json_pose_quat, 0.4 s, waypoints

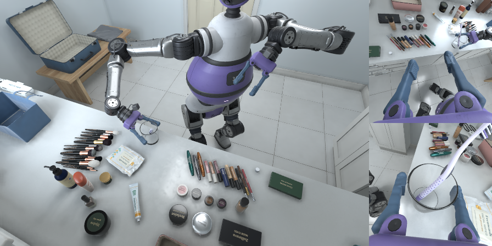R 299 -529 59, 67 59 -45, 66 -75 0, 100. L 411 -155 288, 25 -73 -64, -67 -60 43, 60. Camera 841 -570 771, -58 22 -78, 39 92 -3
{"right": {"position": [0.299, -0.529, 0.059], "rotation": [0.186, -0.795, -0.303, -0.492], "gripper": 0.100}, "left": {"position": [0.411, -0.155, 0.288], "rotation": [0.339, 0.857, -0.287, 0.259], "gripper": 0.060}}

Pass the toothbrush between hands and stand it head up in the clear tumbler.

{"right": {"position": [0.246, -0.576, 0.107], "rotation": [0.186, -0.795, -0.303, -0.491]}, "left": {"rotation": [0.339, 0.857, -0.288, 0.260]}}
